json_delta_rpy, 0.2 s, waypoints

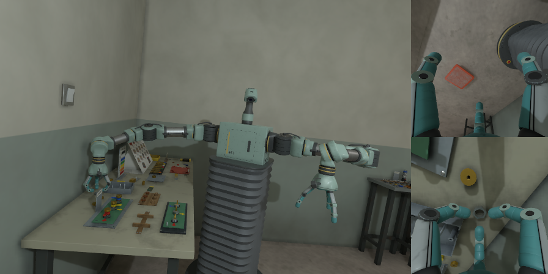R 509 -608 20, -1 0 -100, 40 -92 0, 36, tips 0 -26 133, 22 13 132, -22 13 132. L 301 421 151, 0 0 -100, 7 -100 0, 142, tips 0 82 147, 71 -41 147, -71 -41 147. Base. Camera 1314 357 488, -90 -43 -11, -44 89 11

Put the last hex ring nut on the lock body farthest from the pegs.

{"right": {"position": {"x": -0.1, "y": 0.0, "z": -21.4}, "rotation": {"roll": -0.2, "pitch": -0.5, "yaw": 0.0}, "thumb": {"thumb_x": 0.0, "thumb_y": -0.2, "thumb_z": 0.0}, "index": {"index_x": 0.5, "index_y": 0.5, "index_z": 0.5}, "middle": {"middle_x": -0.3, "middle_y": 0.4, "middle_z": -0.2}}, "left": {"position": {"x": 0.2, "y": -0.1, "z": 0.0}, "rotation": {"roll": -0.1, "pitch": 0.0, "yaw": 0.0}}, "base": {"forward": 0.0, "left": 0.1, "turn_left": 0.0}}
